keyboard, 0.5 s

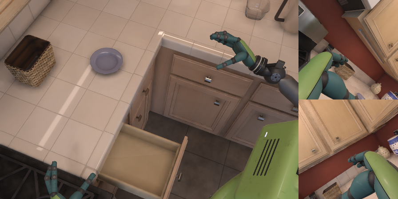R 276 752 647, -99 8 -15, -17 -45 88, 96, tips 15 -8 124, 21 103 125, 4 105 125, -12 104 122, -28 103 103. L -185 845 244, 22 -4 97, 95 25 -20, 96, tips 15 12 123, 21 -106 124, 4 -106 125, -13 -107 122, -28 -104 102. Camera 1974, 4 86 51, 100 -5 0

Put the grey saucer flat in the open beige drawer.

R> a68 f30 w24 i11 e2 l9 x11 thumb 0 -4 -2 index 0 0 -1 middle 0 -6 -1 ring 0 -5 0 little 0 -3 1
